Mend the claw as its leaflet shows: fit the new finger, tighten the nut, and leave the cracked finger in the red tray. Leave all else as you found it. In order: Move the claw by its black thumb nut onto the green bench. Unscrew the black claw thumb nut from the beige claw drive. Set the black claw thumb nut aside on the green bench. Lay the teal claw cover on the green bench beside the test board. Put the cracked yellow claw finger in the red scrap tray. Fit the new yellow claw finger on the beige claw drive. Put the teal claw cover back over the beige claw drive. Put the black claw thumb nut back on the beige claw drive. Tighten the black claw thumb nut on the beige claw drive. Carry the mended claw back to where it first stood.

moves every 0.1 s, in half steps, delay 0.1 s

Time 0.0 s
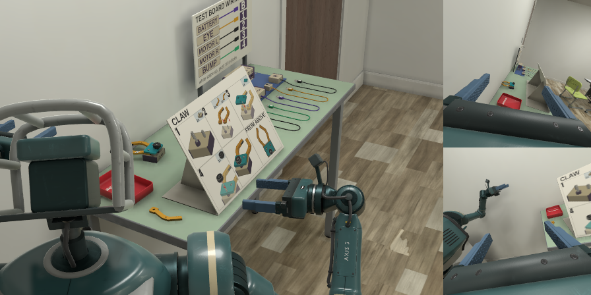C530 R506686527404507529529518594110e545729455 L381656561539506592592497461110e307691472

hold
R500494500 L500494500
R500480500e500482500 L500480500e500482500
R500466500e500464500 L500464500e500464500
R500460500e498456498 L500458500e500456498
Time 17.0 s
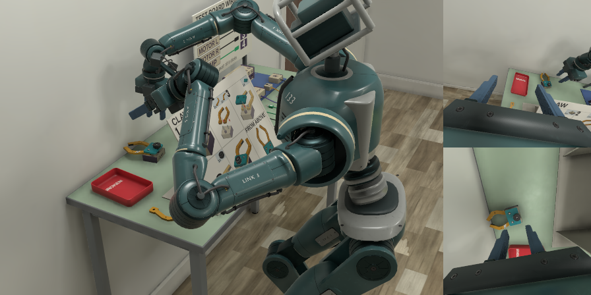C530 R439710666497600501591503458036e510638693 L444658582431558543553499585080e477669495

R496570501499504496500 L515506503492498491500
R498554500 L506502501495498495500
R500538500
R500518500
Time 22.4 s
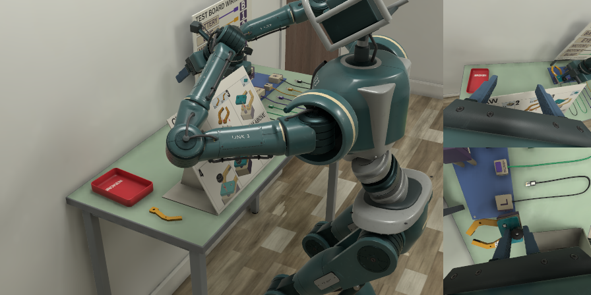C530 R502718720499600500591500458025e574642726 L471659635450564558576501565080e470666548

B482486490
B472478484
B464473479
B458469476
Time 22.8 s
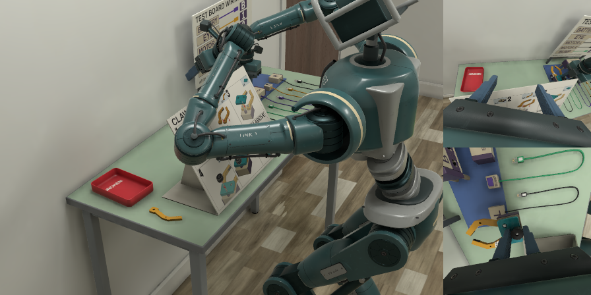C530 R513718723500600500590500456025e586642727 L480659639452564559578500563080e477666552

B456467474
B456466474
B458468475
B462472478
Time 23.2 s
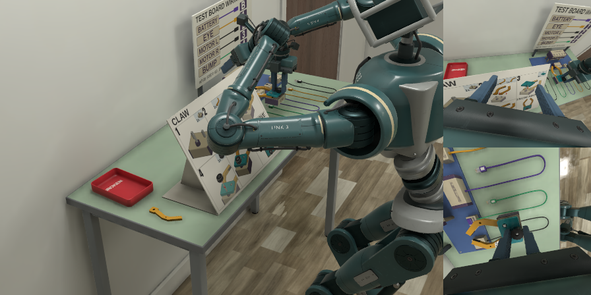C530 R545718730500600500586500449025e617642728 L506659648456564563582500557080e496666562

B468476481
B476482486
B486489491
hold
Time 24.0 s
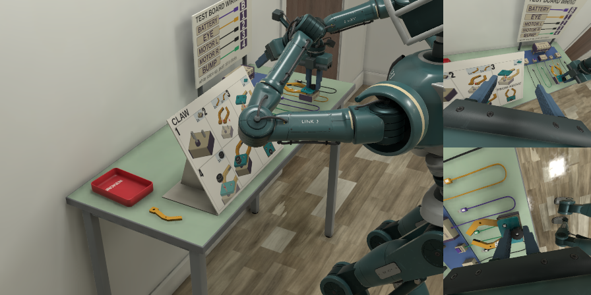C530 R571718734500600500583500444025e644642728 L527659655460564565585500552080e512666569

hold
R494500489 L509508505500498500500
R487500477500498500500 L520518512500496500500
R473504455500496500500 L539532523497492500500
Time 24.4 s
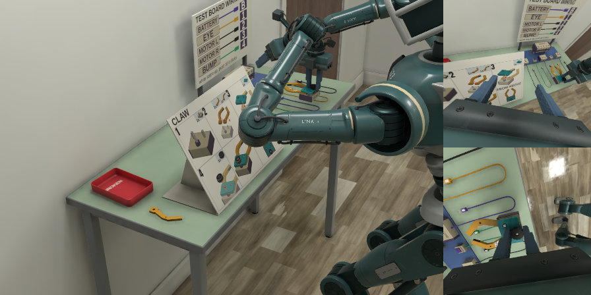C530 R571718733500600500583500444025e644642728 L528659655460564565585500552080e512666570

R463506437500494500500 L553546532494488499500e503474556
R455506423500494500500 L566558539494486499500e508450562
R451506419500494500500 L573562542496486498500e513444569
R450506417500494500500 L575564543496484498500e523442584
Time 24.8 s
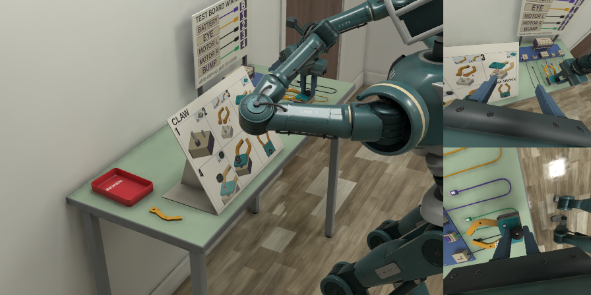C530 R563719719500600500585500448025e633642723 L540670663454566559580502560080e514658584

R451508419500494500500 L573564544494484499500e533440594
R453508420500494503500 L573566544494484499500e546446601
R455512423500494503500 L570568544497484500500e555452599
R465524439500494500500 L563574545500482503500e561470600
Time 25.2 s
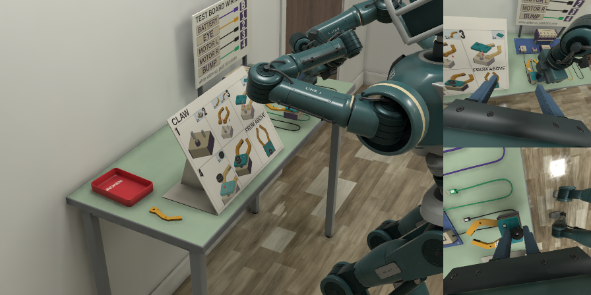C530 R554721704500600500587500451025e624642718 L554682671449568552574503568080e520649600

R475538459500496500500 L553578545504482505500e565486596
R488546481 L537584544507482509500e569504591
R498546494 L521588542511480514500e560526580
R500536500 L497588538515480519500
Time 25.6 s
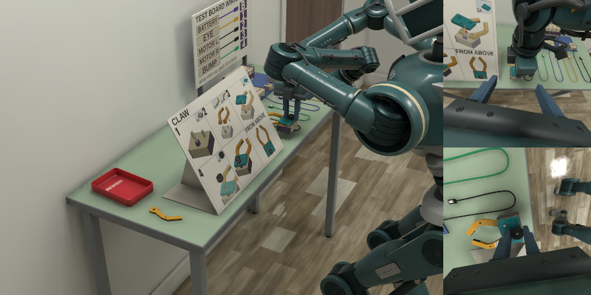C530 R548728695500600500589500454025e616646713 L565699680440565546564504577080e534645620

R500524500 L475586533520482522500
R500512500 L461582525521484524500
R500508500 L460580521519486521500
R500506500 L465576517512490516500e518568519
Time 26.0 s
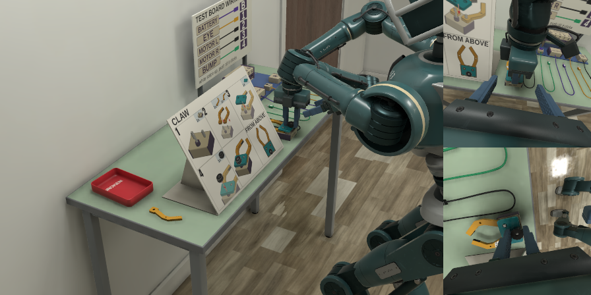C530 R548734695500600500589500454025e615649713 L561717688425548544552502585080e544656632

R500504500e501504502 L474570513507494509500e510562510
L483556508504498505500
L489538506
L496520501
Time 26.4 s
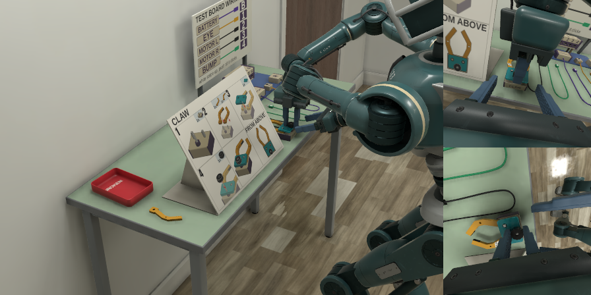C530 R548734695500600500589500454025e615650713 L555731691419539543547500588080e547668635

hold
L500500500
hold
hold
hold
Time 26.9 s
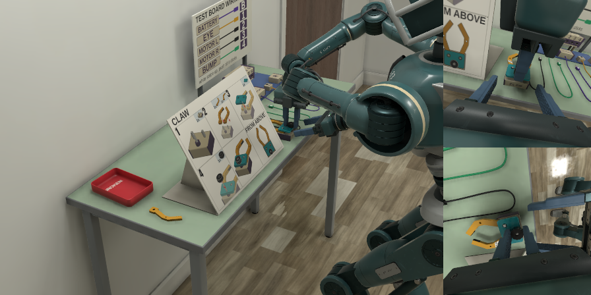C530 R548734695500600500589500454025e615650713 L555734691419539543547500588080e547670635

hold
L497500500
hold
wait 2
R500504500500500500514
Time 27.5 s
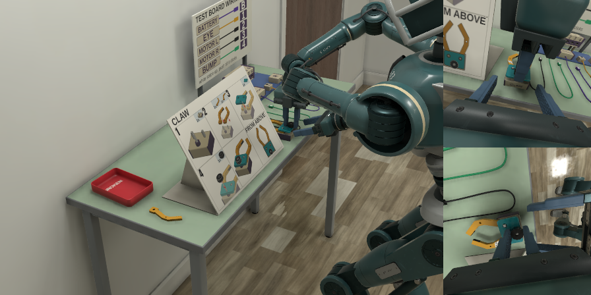C530 R548734695500600500589500454025e615650713 L555733691419539543547500588080e547670635

R500504500500500500511
hold
hold
R500500500500506500500 L497502502
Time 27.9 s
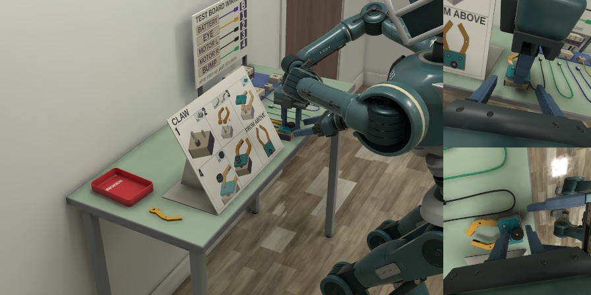C530 R548735695500600500589500454036e615650713 L555734691419539543547500588080e547670635

R501500502500520500500 L488510507
R500498500500530500500 L479518512
R502498499500532500500 L471522515
R502498499500532500500 L473522514
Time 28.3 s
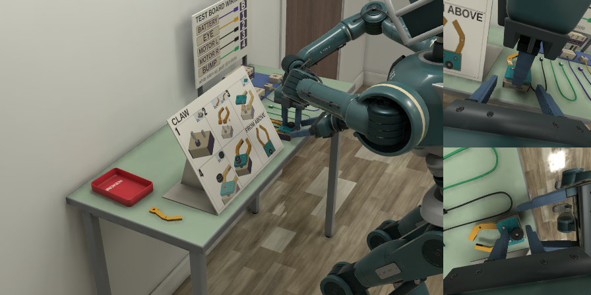C530 R548734695500600500581500441036e615649713 L552736693419539543547500588080e546671635

R500498500500532500500 L479520512e491516492
R500496500500532500500 L488512507e491514492
R500496500500532500500 L494506502
R500498500499524498500
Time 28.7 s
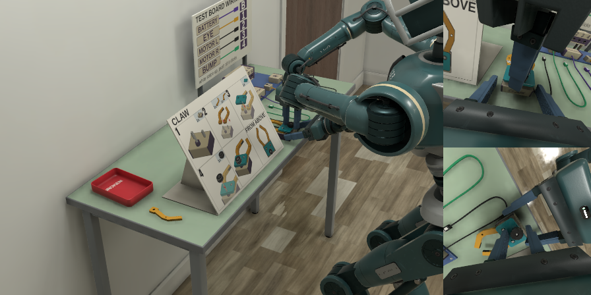C530 R548734695500600500564500424036e614648713 L547739695419539543547500588080e545674633

R500500500499512498500
hold
hold
L501500502500500500460
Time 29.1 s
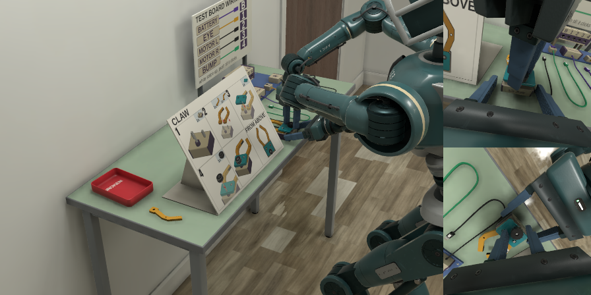C530 R548734695501600500558500418036e614648712 L547739695419539543547500588080e545674633

L501500502500500500460
L500500500500500500460
L500500500500500500460
L500500500500500500490
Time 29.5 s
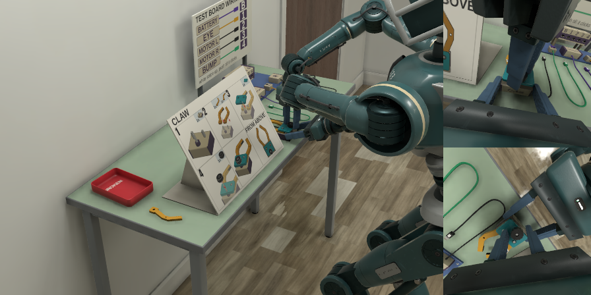C530 R548734695501600500558500419036e614648712 L548739695419539543547500588064e545674633

L500500500500500500490
L500500500500500500490
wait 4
R500500500500500500464
hold
hold
hold
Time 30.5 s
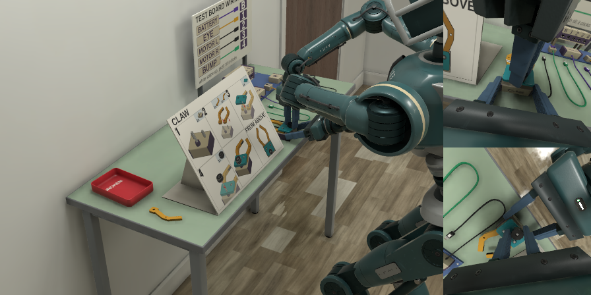C530 R548734695500600500558500419025e614648712 L548739695419539543547500588063e545674633

hold
hold
R499500498500476500500
R499500498500432500500
R499500498498400501500
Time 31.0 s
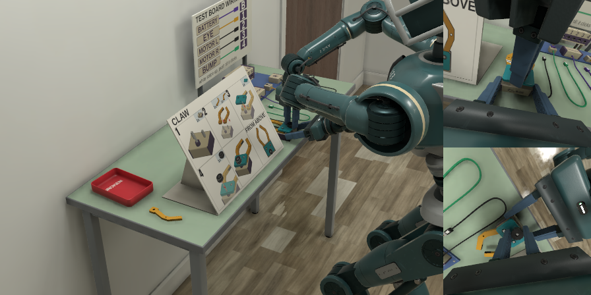C530 R548734695501600500568500426025e614648712 L547739695419539543547500588063e545674633

R499500498498388501500e503512508
R499500498500386503500
R499500498500388503500
R500500497498388501500
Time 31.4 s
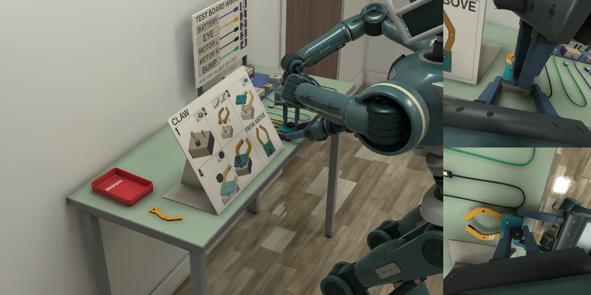C530 R548734695500600500600500498025e615651714 L548739695418539543547501588063e545674633

R500500497500386500500
R500500497498386501500 L498500501
R502500499498388501500
R502500499498388501500
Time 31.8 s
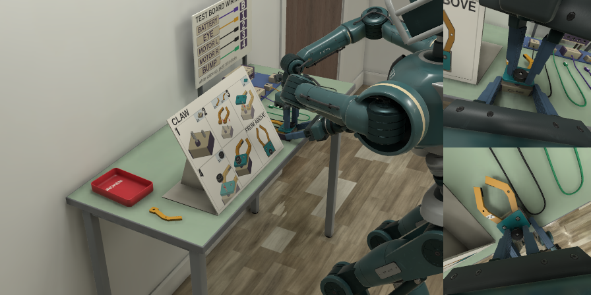C530 R548734695500600500570499571025e616654715 L548739695419539543547501588063e545674633

R502500499498386501500
R502500499498386501500e504508505 L496500501502500499500
R502500499498388501500
R503500500500388500500
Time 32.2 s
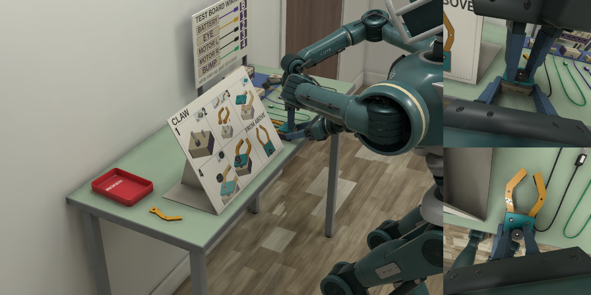C530 R548734694500600501496499600025e616657716 L548739695419539543548501588063e545674633

R501500502500388500500 L497500500
R501500502499386498500
R501500502499386498500
R501500502500388500500
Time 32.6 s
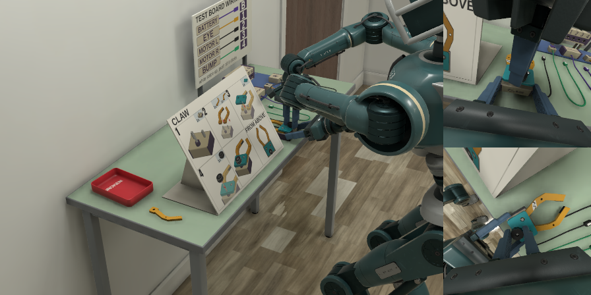C530 R548734694500600500424500565025e617659717 L548739695419539544548500588063e545674633

R502500503498388501500e502504503
R502500503500388500500
R501500502500388500500
R500500503500412500500
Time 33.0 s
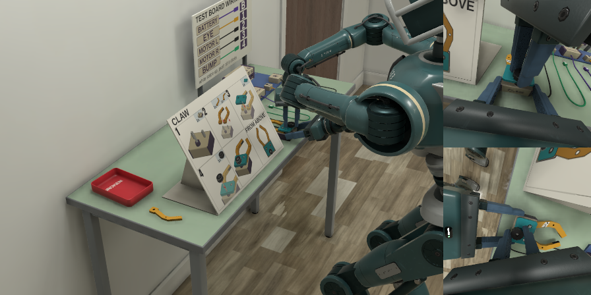C530 R548734694500600500401500490025e617660718 L548739695419539544548500588063e545674633

R500500503500454500500
hold
hold
hold
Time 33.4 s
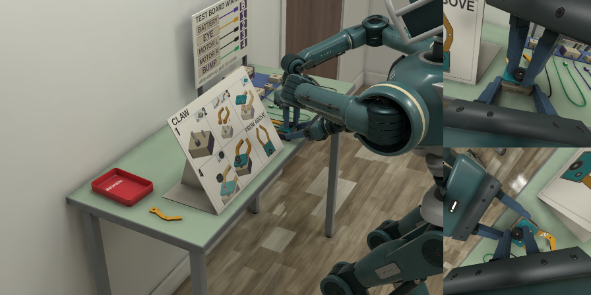C530 R548734694500600500408500460025e617661718 L547739695419539544548500588063e545674633

R500500503500502500514
R500500503500502500510
hold
hold
R500500500500524500500
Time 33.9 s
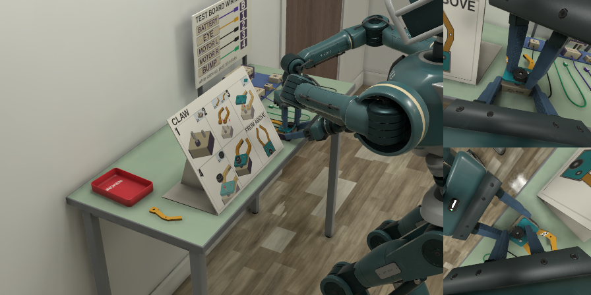C530 R548734695500600500408500461035e617661718 L547739695419539544547500588063e545674633

R500500500500568500500
R500500500500600500500
R499500498502612499500e496486495
R499500498502612499500
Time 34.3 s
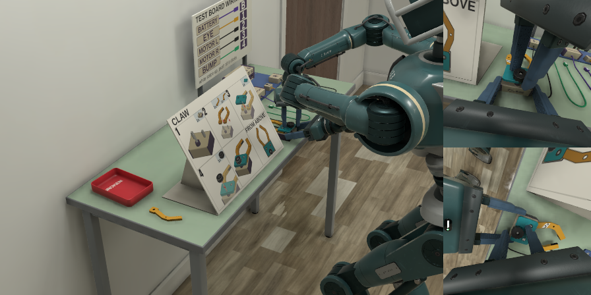C530 R548734695500600500400500501035e617661718 L547739695419539544547500588063e545674633

R499500498500612500500
R501500502500612500500
R501498502500614500500
R500500500500614500500
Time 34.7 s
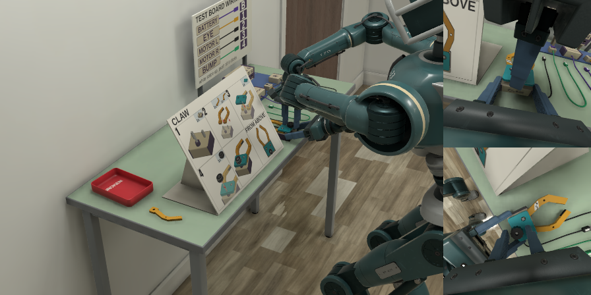C530 R548734695500600500432500573035e617659717 L547739695419539543547500588063e545674633

R500500497500612500500e496486495
R500500500499612498500
R500500500500612500500
R500500500500614500500
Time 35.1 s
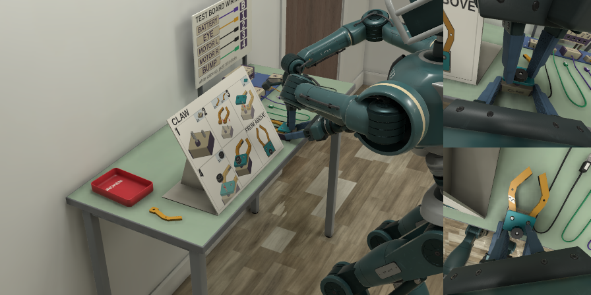C530 R548734694500600500507500600035e616656717 L547739695419539543547500588063e545674633

R499500498500614500500
R500500500499612498500e494484492
R500500500499612498500
R500498500502612499500
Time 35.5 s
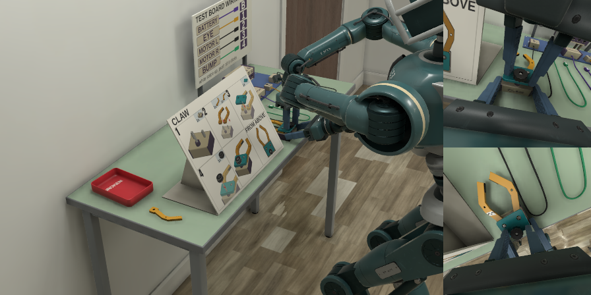C530 R548734694500600500584500555035e616653715 L547739695419539543547500588063e545674633

R500500500502614499500
R500500500500614500500
R500500500500612500500
R500500500499612498500
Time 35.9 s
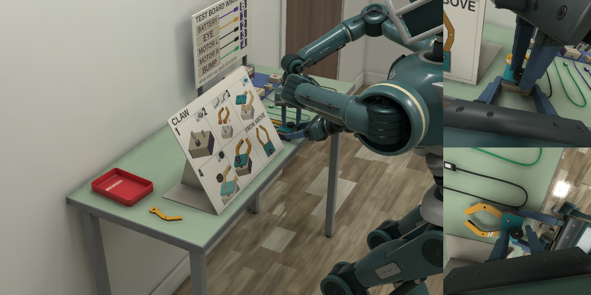C530 R548734694500600500599500486035e615651714 L547739695419539543547500588063e545674633

R500500500499612498500e493480488
R500500500500588500500
R500500500500546500500
R500500500
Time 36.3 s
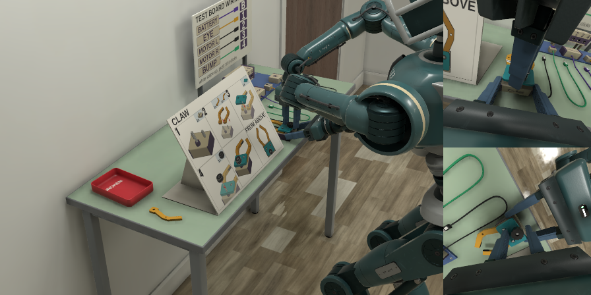C530 R548734694500600500562500422035e614647712 L547739695419539543547500588063e545674633

hold
hold
R500500500500498500465
hold
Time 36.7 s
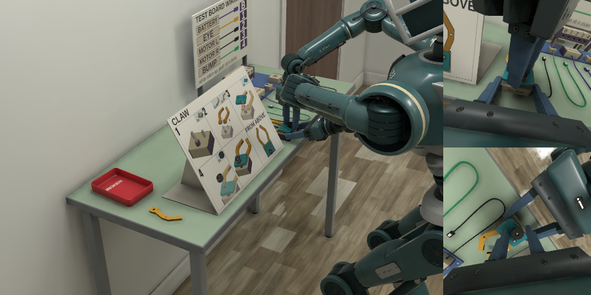C530 R548734694500600500558500418035e614647712 L547739695419539543547500588063e545674633

hold
R500500500
hold
hold
R500500500500476500500
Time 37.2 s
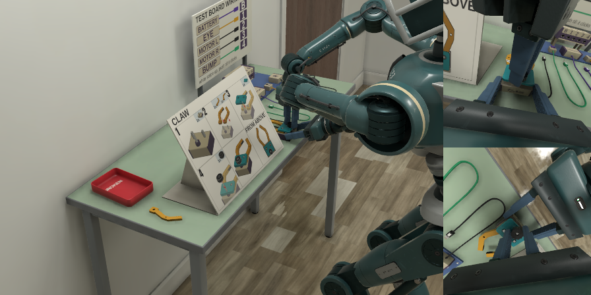C530 R548734694500600500558500419024e614647712 L547739695419539543547500588063e545674633

R500500500500432500500
R500500500501400502500
R500500500501390502500
R500500500501388502500
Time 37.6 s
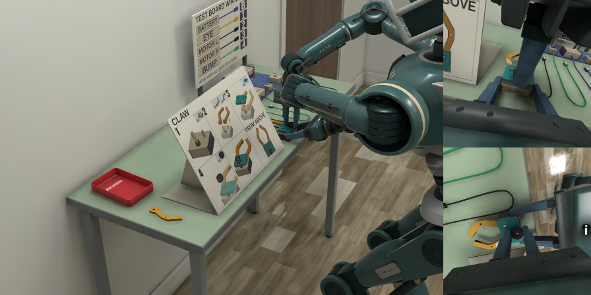C530 R548734694500600500591500458024e614649713 L547739695419539544547500588063e545674633

R500500500500386500500
R500500500498386501500
R500500500500388503500
R500500500500388503500
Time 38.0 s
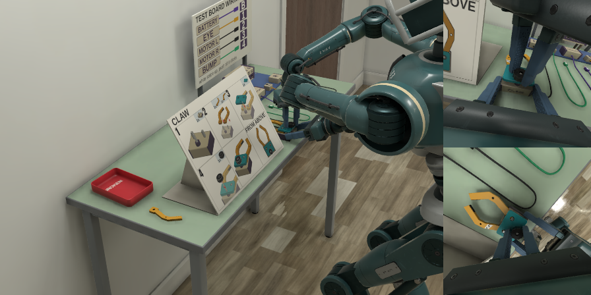C530 R548734694501600500593499537024e615653715 L548739695419539543547501588063e545674633

R500500500498388501500
R500500500498386501500
R500500500498386501500e507506505
R500500500498388501500
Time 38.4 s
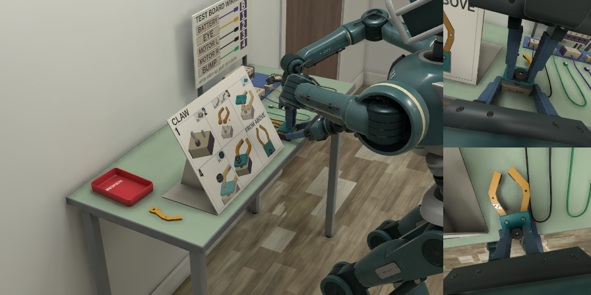C530 R548733694501600500536500593024e616656716 L548739695419539543547501588063e545674633

R500500500498388501500
R501500502498388501500
R501500502498386501500
R501500502498386501500
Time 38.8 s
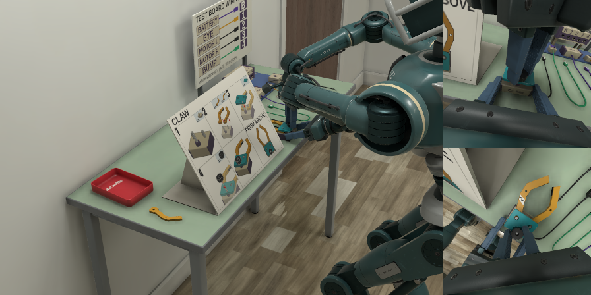C530 R548733694500600500457500590024e616658717 L548739695419539543547501588063e545674633

R501500502500388500500
R501500502500388500500
R501500502500388500500e501504502
R501500502500386500500
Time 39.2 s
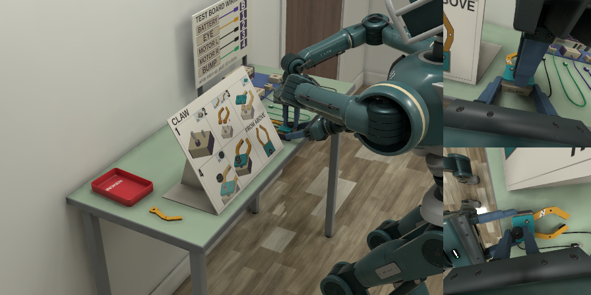C530 R548733694500600500405500530024e617660718 L548739695419539544547500588063e545674633

R501500502500386500500
R501500502500412500500
R500500500500456500500
hold
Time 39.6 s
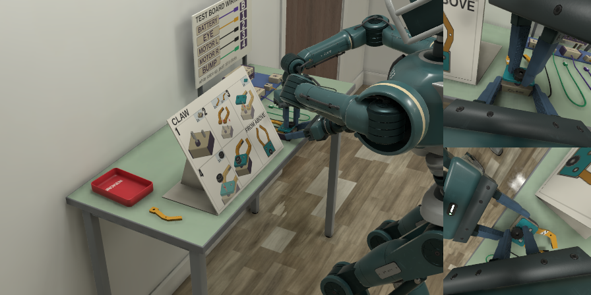C530 R548733694500600500407500462024e617661718 L548739695419539544547500588063e545674633

hold
R501500502500500500514
R501500502500500500511
hold
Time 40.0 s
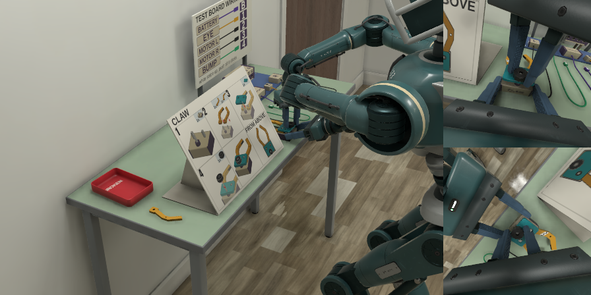C530 R548733695500600500408501460032e617662718 L547739695419539543547500588063e545674633

hold
R499500498500508500500
R499500498500546500500
R500500500500586500500
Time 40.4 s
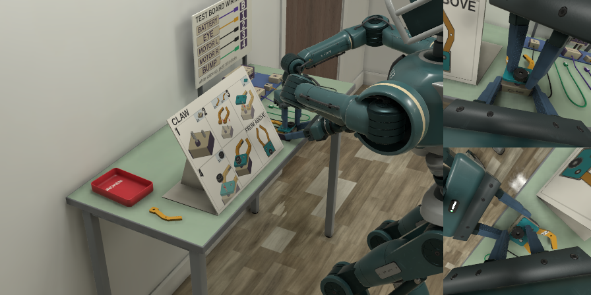C530 R548733694500600500406500466035e617661718 L547739695419539543547500588063e545674633

R500500500500608500500e498486497
R500500500500612500500
R499498498500612500500
R500500500500612500500
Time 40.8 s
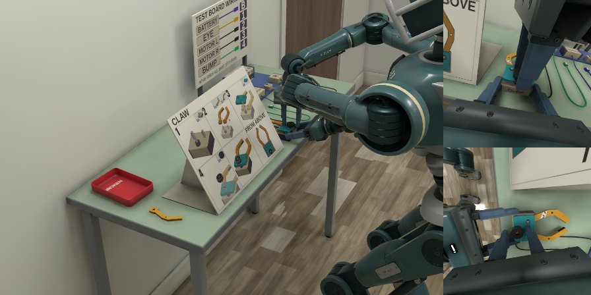C530 R548733694500600500409500540035e617659717 L547739695419539543547500588063e545674633

R500500500500614500500
R500500500500614500500
R500500500500612500500
R500500500499612498500e499484496
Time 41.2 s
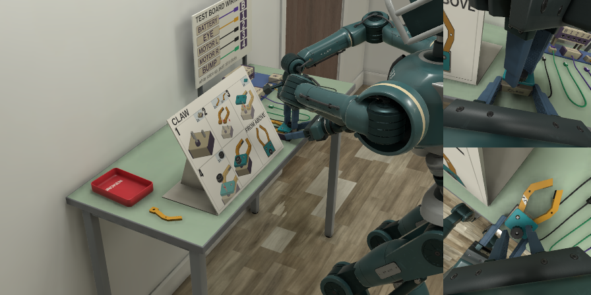C530 R548733694500600500467500594035e617658717 L547739695419539543547500588063e545674633

R500500500499612498500
R500498500500614500500
R500500500500614500500
R500500500500612500500
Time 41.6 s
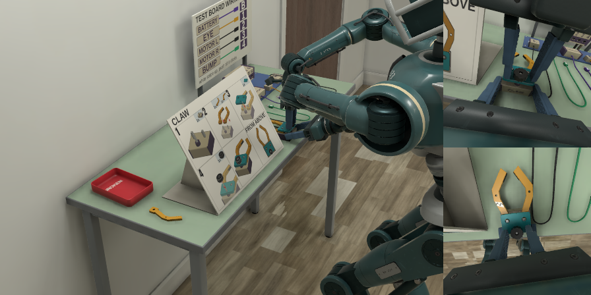C530 R548733694500600500547500588035e616655716 L547739695419539543547500588063e545674633

R500500500500612497500
R500500500500612497500
R500500500500614500500e494484492
R500500500500614500500
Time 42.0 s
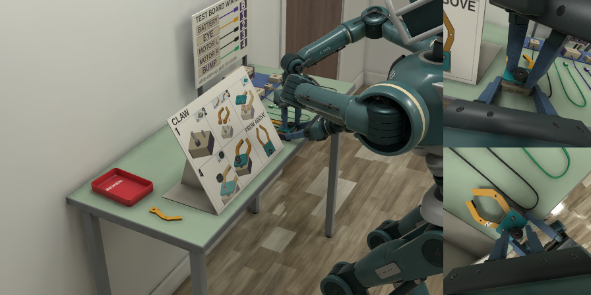C530 R548733694501600500596499527035e616654715 L547739695419539543547500588063e545674633

R500500500500612500500
R500500500500612500500
R500500500499612498500
R500498500499606498500e493480488
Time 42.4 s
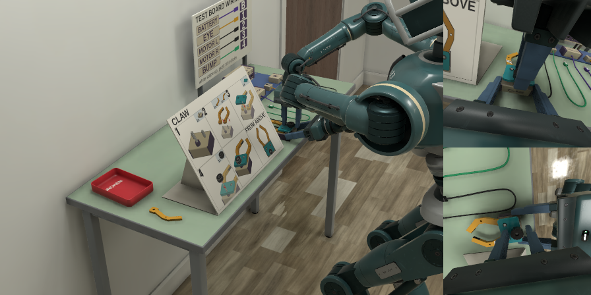C530 R548733694500600500585500448035e615650714 L547739695419539543547500588063e545674633

R500500500500568500500
hold
R500500500500504500500
R500500500
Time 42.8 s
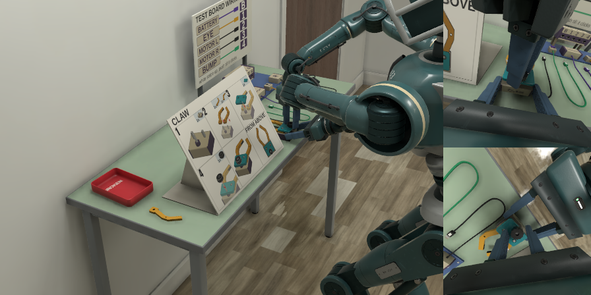C530 R548733694500600500558500418035e614647712 L547739695419539543547500588063e545674633

hold
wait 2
R500500500500500500465
hold
hold
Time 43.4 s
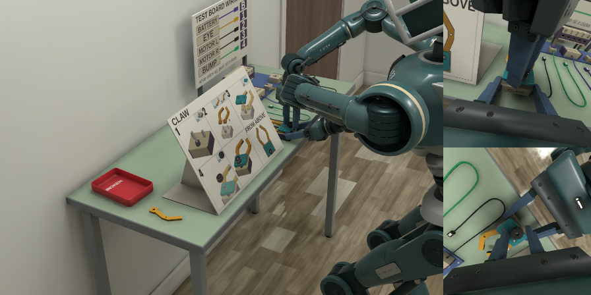C530 R548733694500600500558500418031e614647712 L547739695419539543547500588063e545674633

hold
hold
hold
R500500500500474500500
R500500500500432500500
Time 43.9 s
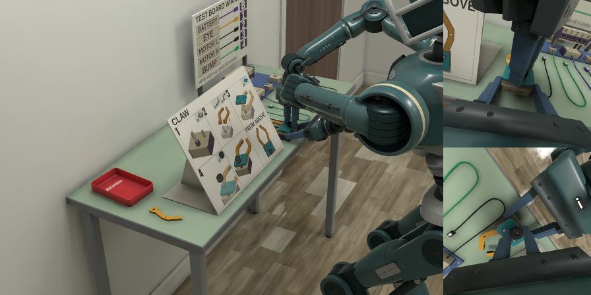C530 R548733694500600500558500418025e614647712 L547739695419539543547500588063e545674633

R500500500500400500500
R500500500500388500500
R500500500500388500500
R500500500501388502500
